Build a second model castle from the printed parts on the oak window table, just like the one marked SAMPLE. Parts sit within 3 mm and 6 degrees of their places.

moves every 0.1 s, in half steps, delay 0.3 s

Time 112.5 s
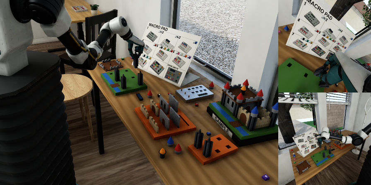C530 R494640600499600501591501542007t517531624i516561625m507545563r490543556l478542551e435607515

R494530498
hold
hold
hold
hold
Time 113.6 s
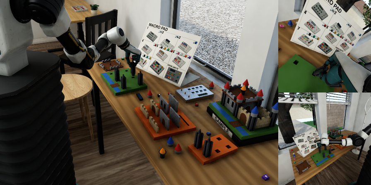C530 R491653603499600501591501542007t517531624i516561625m507545563r490543556l478542551e432606517

R495510496
R494510498
R494510498t501516494
R494510498
R497510498
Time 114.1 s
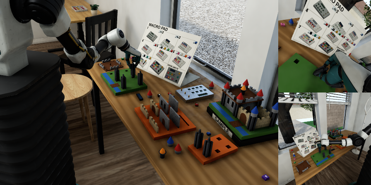C530 R491656603499600500590501543007t517531624i516561625m507545563r490543556l478542551e432606517

R495510496
R495510496
R494510498
R494508498
hold
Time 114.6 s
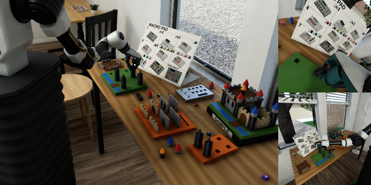C530 R492658603499600500590501543007t517531623i516561625m507545563r490543556l478542551e432606517

hold
Rt500509498i501492498
Rt500501500i500499500
Rt500498500i500502500
Rt500497500i500504500
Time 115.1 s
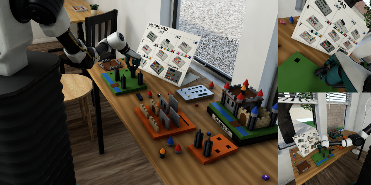C530 R491660603499600501590500543007t517531623i516561625m507545563r490543556l478542551e432606517

Rt500493500i500508500m500500502r500499502l500499501
Rt499493500i499509500m500499506l501498503
Rt499496500i499506500m500498507r500498506l501497504
Ri499502500m499499507r500499504l501499505
R495488496m499500505
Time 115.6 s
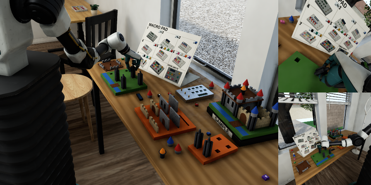C530 R491660603499600500590501543016t516525624i516567625m507545564r490542557l478541552e432606517

R497466498m500500502r500500502l500500503
R498444496m500500502r500500502
R501430493t500500501r500500502l500500502
R509436479498504499500r500500502
R521450463498514499500m500501501r500500502
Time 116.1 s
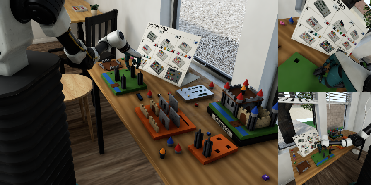C530 R492656603499600500590501543020t515523624i515572625m506543573r490541563l478539558e432607517

R535472441500524500500
R547492423500532500500
R557504410498536499500
R560508407498536499500r500499501
R560508407498534499500
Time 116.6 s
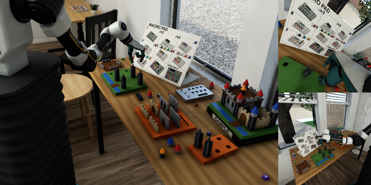C530 R498644594499600501595500532020t515523625i515572625m506544574r490541565l478539559e434608514

R560506407498534499500
R556508415498534499500
R550508422498534499500
R538516438500528500500
R523528460
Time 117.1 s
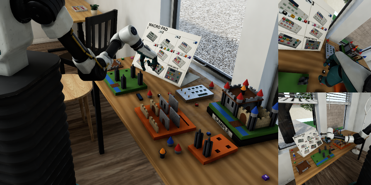C530 R514645570500600501600500501020t515523625i515572625m506544574r490540566l478539559e445612500

R508532481
R499520492498500499500
hold
hold
hold
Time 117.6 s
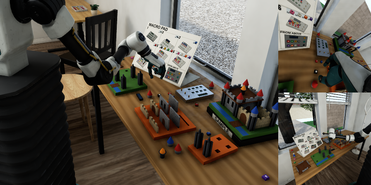C530 R522651559500600501599501485020t515523625i515572625m506544574r490540566l478539559e452613492

hold
hold
R494498501
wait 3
B500500497
B500500485
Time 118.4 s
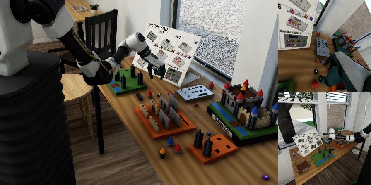C530 R522651559500600500599500485020t515523625i515572625m506544574r490540566l478539559e452613492

B501500469
B501501453
B501501442
B501500434
B501500434
B501501436
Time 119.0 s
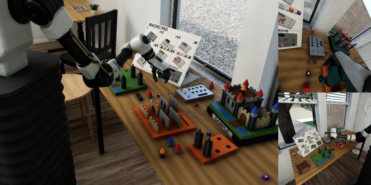C530 R529651547500600500597500476020t515523625i515572625m506544574r490540566l478539559e453613486

B501501446
B501500459
R495500502 B501500476
hold
hold
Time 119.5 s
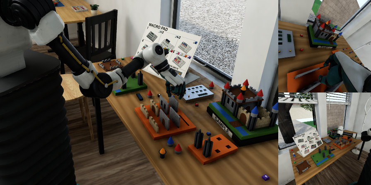C530 R541651509500600501589500455020t515523625i515572625m506544574r490540566l478539559e453613467

hold
hold
hold
hold
R499494475500508500500t500499500
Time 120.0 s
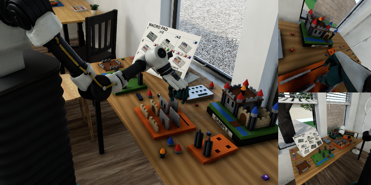C530 R542651503500600500587500451020t515523625i515572625m506544574r490540566l478539559e453613464

R507488450500516500500
R515484425500522500500
R517482411500528500500
R518480403498532499500
R520478402498532499500
R520478402498532499500
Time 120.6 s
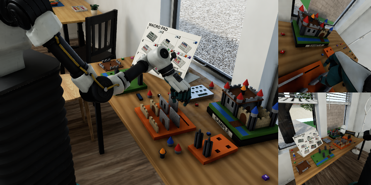C530 R544650494500600501582500443021t515522625i515572625m506544574r490540566l478539559e456612458

R519478399500532500500
R518476401500532500500
R518476401500532500500
R514482408498530499500
R512490422498526499500
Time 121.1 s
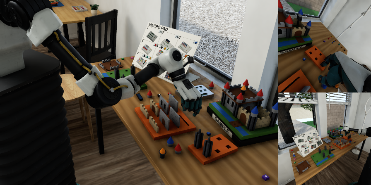C530 R550645469500600500563500422021t515522625i515572625m506544574r490540566l478539559e464605441

R506508447500518500500
R499522470
R494518486
hold
hold
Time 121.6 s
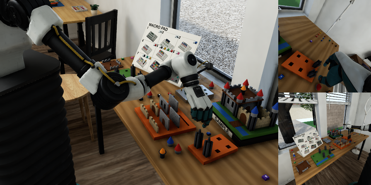C530 R555643449500600500543500410021t515522625i515572625m506544574r490540566l478539559e470596429

hold
R501506511501496496500
R506518523501494496500
R502530521501496496500
R497536510
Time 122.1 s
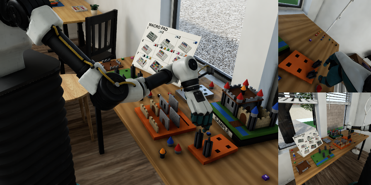C530 R556646448500600500543500410021t515522625i515572625m506544574r490540566l478539559e469596429

R494536500
R494532500501498498500
R495522503501498496500
R494516505
hold
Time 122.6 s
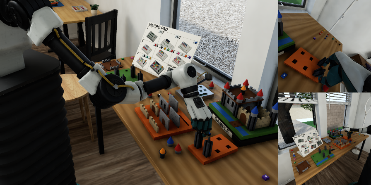C530 R557655451501600500545500411021t515522625i515572625m506544574r490540566l478539559e467601436

hold
R496490505
hold
hold
R496488507
